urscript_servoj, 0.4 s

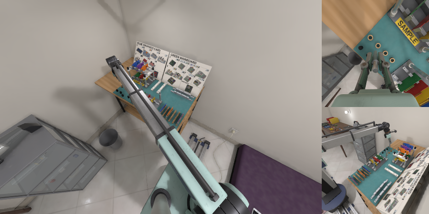R joints -68 92 255 250 -5 -76 21, 453 948 157, 18 24 -95, 74 -67 -2, 14. Torso joints 647. Base. Camera 15 210 826, 47 32 -82, 56 -83 0
servoj([-1.1868, 1.6093, 0.255, 0.250, -0.0835, -1.3180, 0.3643])
rq_move(217)
set_torso([0.647])
set_base([0.000, 0.000, 0.0000])

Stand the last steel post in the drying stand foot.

servoj([-1.2043, 1.6251, 0.220, 0.215, -0.1728, -1.3977, 0.7519])
rq_move(255)
